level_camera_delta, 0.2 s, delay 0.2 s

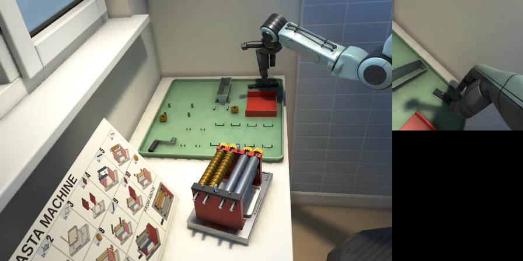R 188 656 1224, 0 100 0, 3 0 100, 11, tips 19 35 149, 21 77 150, 8 52 90, -13 48 80. Base. Camera 720, -7 59 81, 99 11 0

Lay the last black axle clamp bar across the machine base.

R501533505500497500498t500503500i500501500m500500500r500500500
